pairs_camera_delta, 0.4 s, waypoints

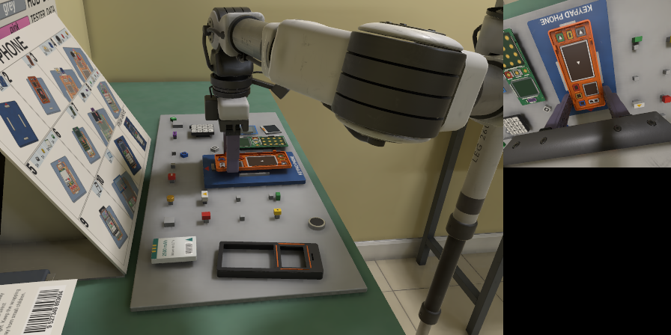R -38 -20 750, -3 88 48, 14 48 -87, 57. Camera 381, 3 -88 -47

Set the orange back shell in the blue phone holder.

position x=-2 y=+8 z=+6 rotation rx=+0.0 ry=+0.4 rz=+0.2 grip=-5
